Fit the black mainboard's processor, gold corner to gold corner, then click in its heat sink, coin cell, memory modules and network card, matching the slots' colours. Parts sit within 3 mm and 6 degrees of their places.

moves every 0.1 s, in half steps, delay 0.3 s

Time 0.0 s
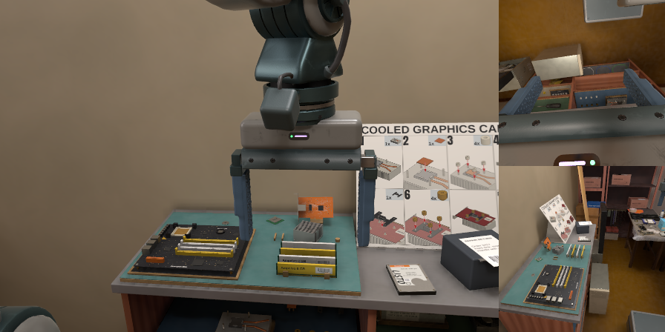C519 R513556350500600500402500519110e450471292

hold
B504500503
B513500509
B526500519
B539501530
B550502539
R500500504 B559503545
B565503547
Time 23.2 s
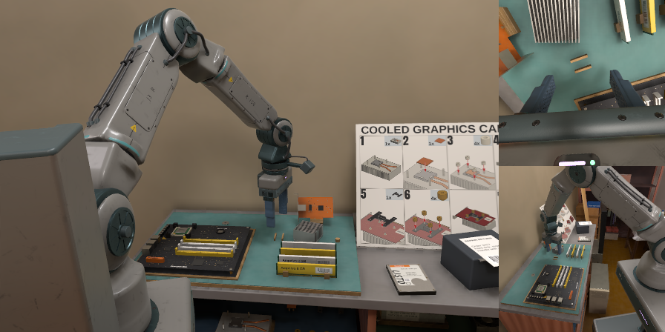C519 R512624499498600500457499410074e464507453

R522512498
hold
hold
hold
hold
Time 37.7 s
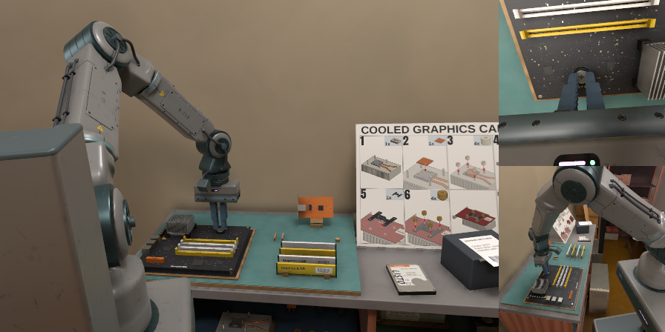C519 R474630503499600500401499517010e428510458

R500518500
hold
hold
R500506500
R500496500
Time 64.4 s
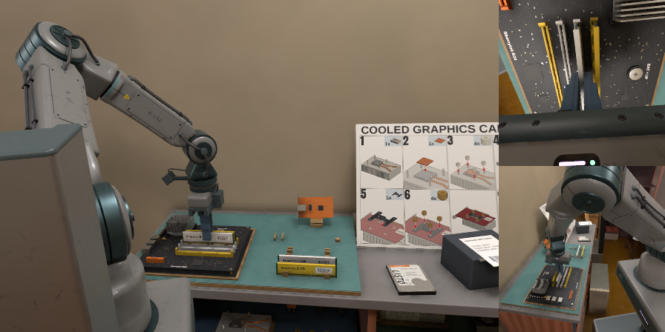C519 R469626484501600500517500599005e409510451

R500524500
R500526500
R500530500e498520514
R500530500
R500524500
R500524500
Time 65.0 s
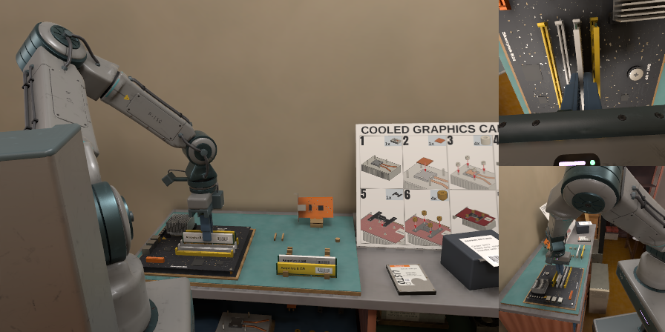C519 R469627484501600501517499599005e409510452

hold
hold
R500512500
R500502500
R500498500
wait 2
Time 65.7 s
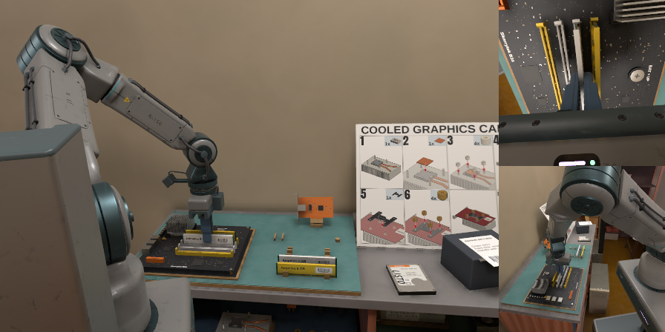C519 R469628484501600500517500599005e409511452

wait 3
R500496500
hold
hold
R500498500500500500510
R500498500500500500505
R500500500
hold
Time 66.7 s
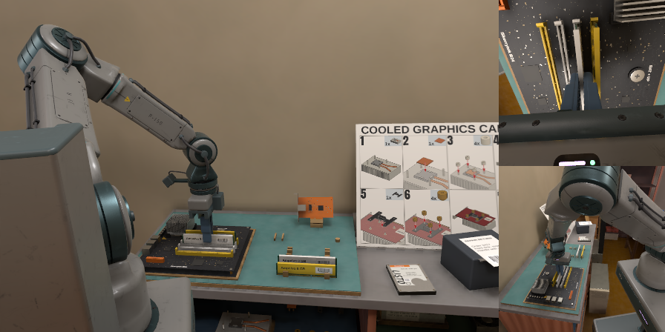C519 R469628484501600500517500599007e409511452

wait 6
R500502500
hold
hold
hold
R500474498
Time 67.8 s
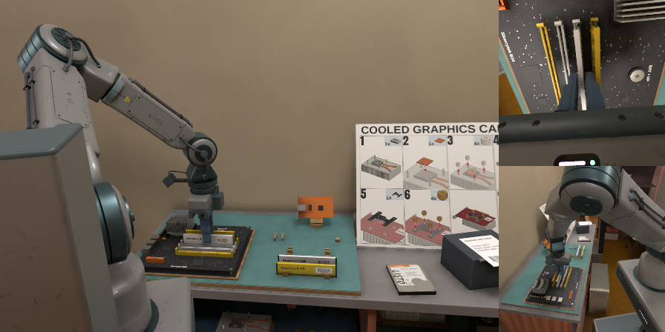C519 R469628484501600500517500599010e409511452

R506452496
R530448486
R560468474e532484500
R586488467e552496516
R594504465500500500510e566504527
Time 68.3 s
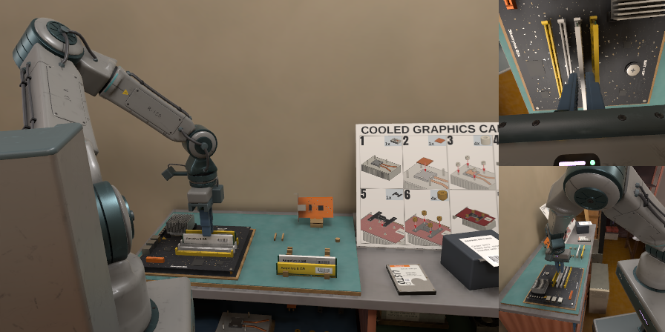C519 R469622483501600500517500599010e409508450

R596510463e576506529
R598512463e578510529
R598512461e580514525
R598512461e580516523
R596512463e582518519
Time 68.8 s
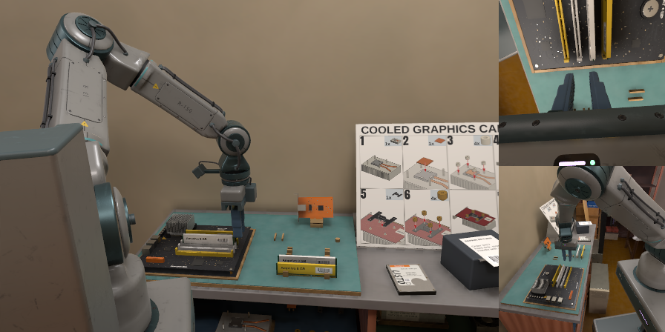C519 R491620475500600500517500599020e422506453

R596510463e582520517
R590512465
R582512469
R560516476
R538516486
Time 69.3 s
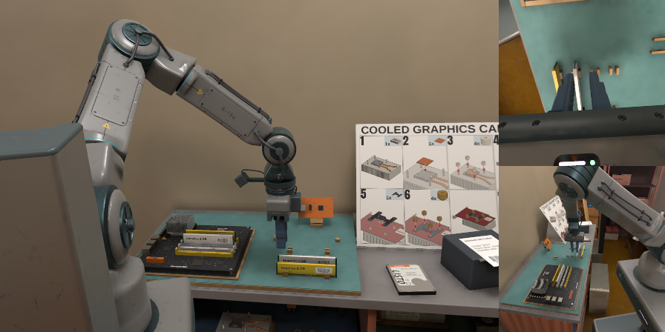C519 R513623466500600500517500599020e443510459

R516510494
R506504498
hold
hold
hold
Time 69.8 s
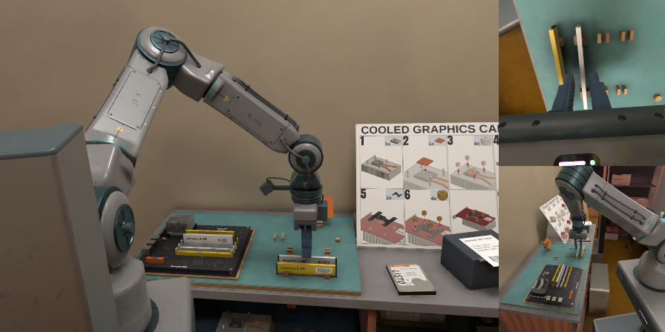C519 R527627460500600500517500599020e455514460

R500512500
R500526500
R500532502
R500526500
R500514500
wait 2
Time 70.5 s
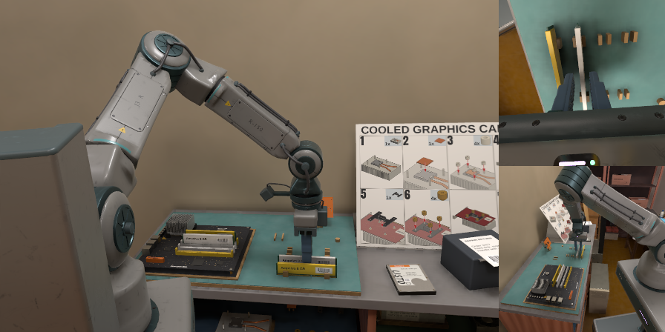C519 R527630460500600500517500599020e457516461

R500500500500500500480
hold
hold
hold
hold
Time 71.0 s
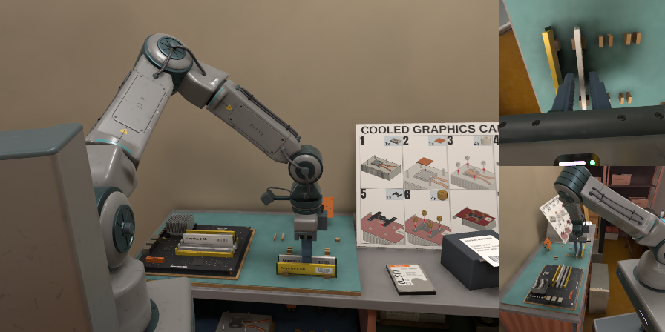C519 R527633460500600500517500599015e458518462

hold
R496482500e486494498
R488466502
R466450510
R442448516
R420456523
R406470527
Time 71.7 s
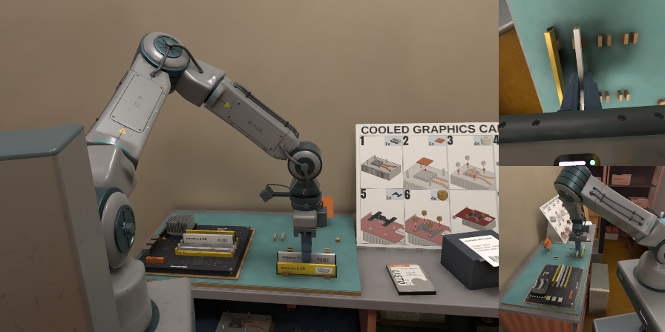C519 R526630461500600500517500599005e455516461

R400484531e412478483
R398492531e412484483
R398496531e416488479
R398496531e420488473
R398496529e422490471
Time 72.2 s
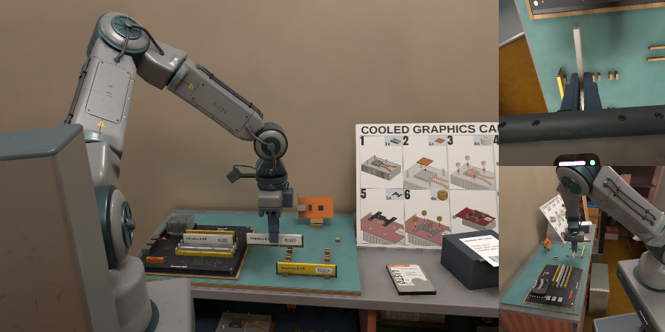C519 R509620466501600500517500599005e436507456

R400498529e424492471
R406504529
R418512525
R442520518
R470524510
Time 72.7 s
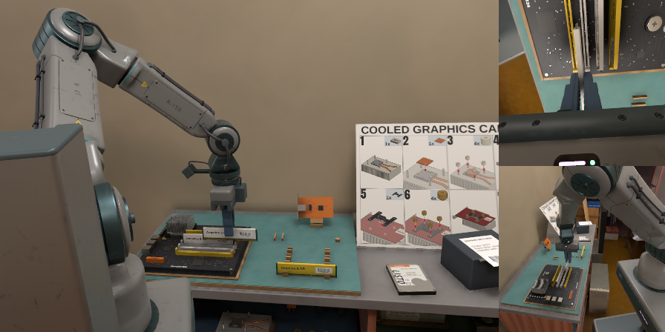C519 R481619475501600500517500599005e416504450

R490518504
R498508502
hold
hold
R500502500
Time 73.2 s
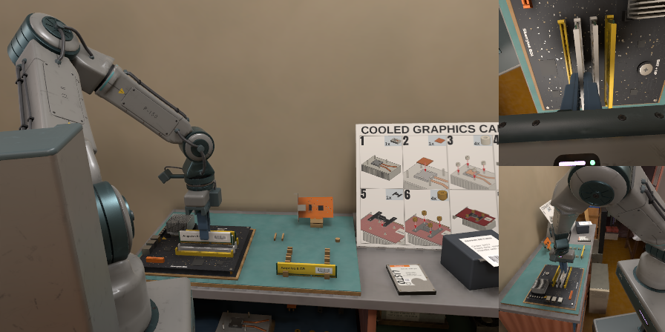C519 R468623479501600500517500599005e408506448

R500506498
R500510498
R500510500
R500510500
R500510500
R500514500
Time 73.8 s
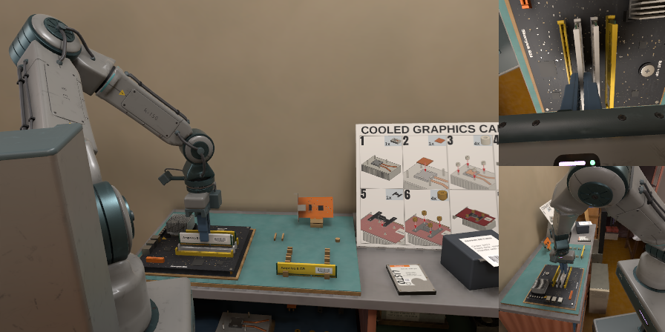C519 R468624478501600500517500599005e408506448

R500516500
R500520500
R498518500
R498522500
R498526500
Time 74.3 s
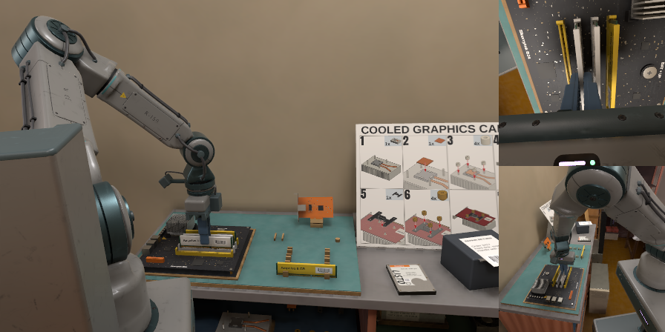C519 R468626478501600500517500599005e409507449

R498528500
R498530500
R498532500
R498534500
hold
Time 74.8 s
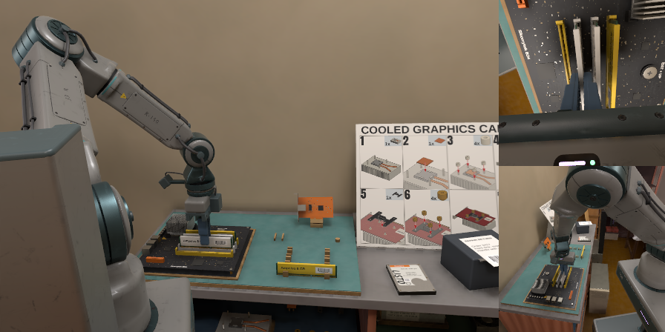C519 R468626478501600501517499599005e409507450

hold
R500516500e494514508
R500502502
R500498502
hold
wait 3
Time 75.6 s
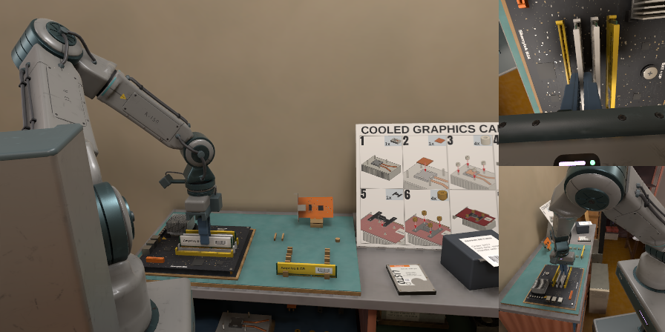C519 R468626479501600500517500599005e408508450

R500498500
hold
hold
R500496500
R500494500
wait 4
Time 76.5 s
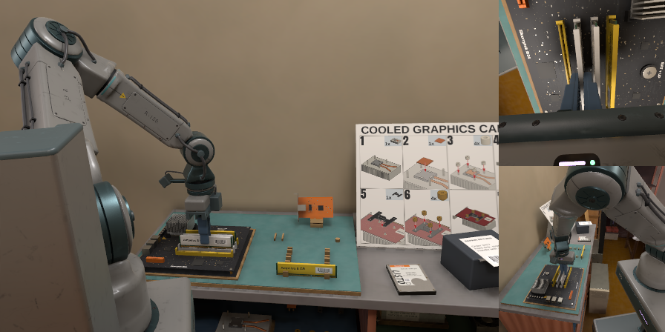C519 R468626479501600500517500599005e408507449

R500500500
R500506500
R500510500
R500512500
R500516500
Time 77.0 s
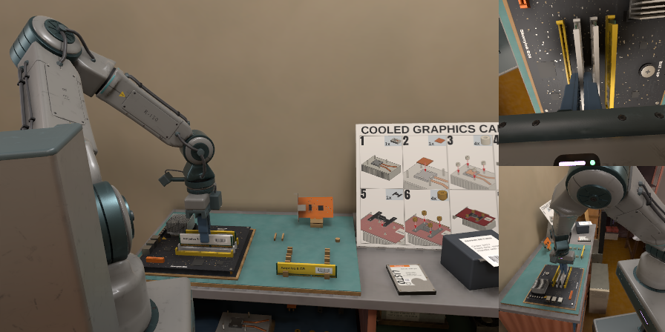C519 R468625479501600500517500599005e408507449

R500520500
R500522500
R500522500
R500524500
R500528500
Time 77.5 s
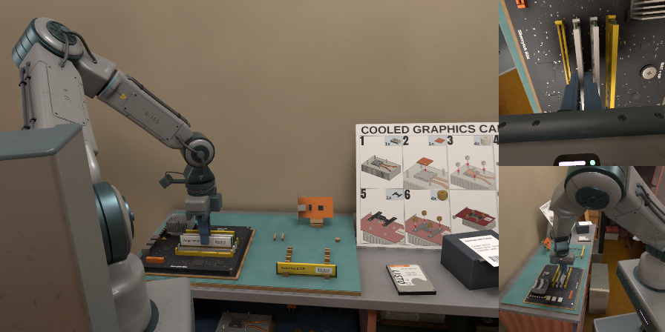C519 R468626479501600500517500599005e408508450

R500530500
R500532500
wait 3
R498532498
R498534498
hold
R498534498498500500500
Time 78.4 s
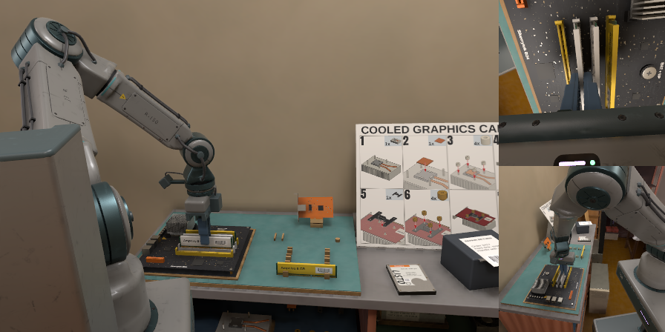C519 R468626479501600501517499599005e409508450

hold
hold
R498520496
R500508496
R500506496
R500508496
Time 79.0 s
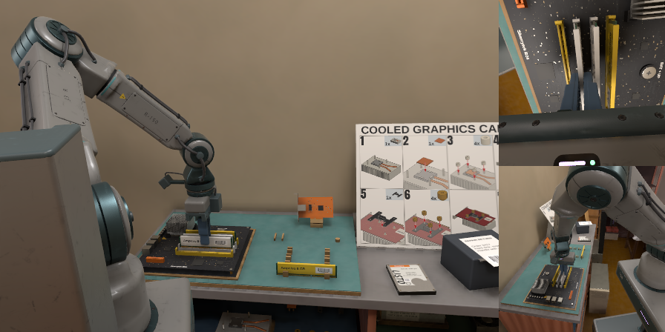C519 R468626479501600501517498599005e409507450

R500510496
R500516498
R500520498
R500522498
R500526498
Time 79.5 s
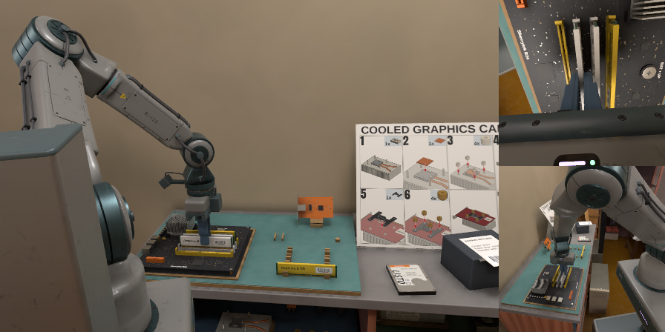C519 R468626479501600501517499599005e409507449

R500528498
hold
hold
R498516498
R498504496
R498502496
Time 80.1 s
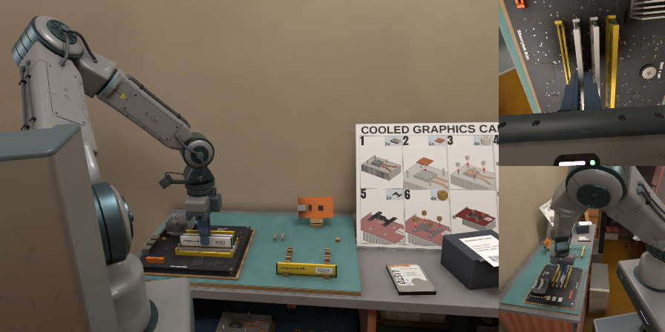C519 R468626479501600501517499599005e409507450

R498502494
hold
hold
hold
R498504494
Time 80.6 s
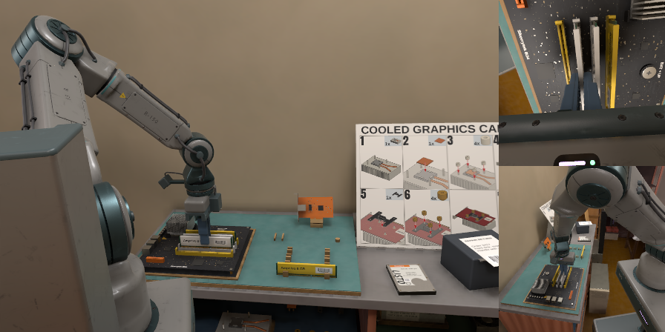C519 R468626479502600501517499599005e409507449

R498506494
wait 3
R498512492
R498516492e496514510
R498520492
R498524494
R498528494
R498530494
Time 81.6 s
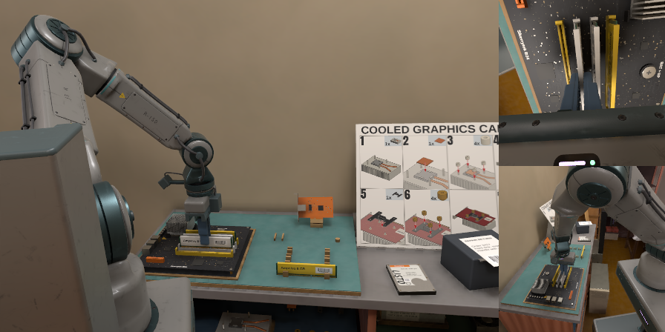C519 R468626478502600502517498598005e409507449

R498532494
R498526494
R498528494
R498530494
hold
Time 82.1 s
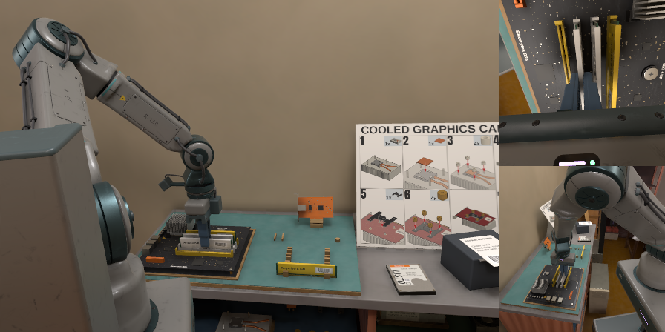C519 R468628478501600502517498598005e409508450

hold
R498514498
R500500502
R500496502
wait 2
R500498500500500500510
